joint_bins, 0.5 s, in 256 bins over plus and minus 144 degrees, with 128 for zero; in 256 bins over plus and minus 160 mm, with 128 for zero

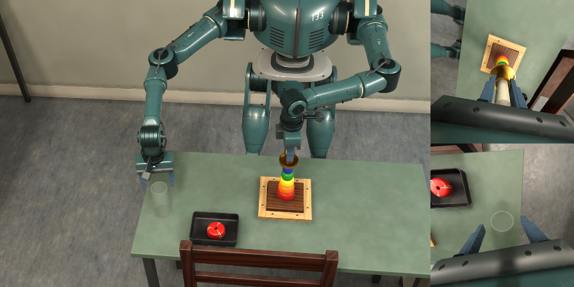R joints 80 42 -85 48 -95 84 -4, 588 -411 144, 0 -1 -100, 18 -98 0, 77. L joints 91 8 -90 73 -89 91 161, 505 -6 229, 0 1 -100, 99 11 0, 28. Torso joints 389. Base. Camera 1668 -62 1464, -69 -10 -72, -11 99 -3

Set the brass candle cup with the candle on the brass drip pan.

128 128 128 128 128 128 128 178 128 128 128 128 128 128 78 45 128 128 128 128
